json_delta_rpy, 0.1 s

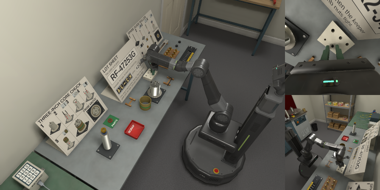R 683 -1 49, -1 0 -100, 76 -65 0, 20. Base. Camera 86 1146 1293, 33 -55 -76, -86 -52 0

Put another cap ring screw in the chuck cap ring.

{"arm": {"position": {"x": -0.1, "y": -0.2, "z": -3.9}}}
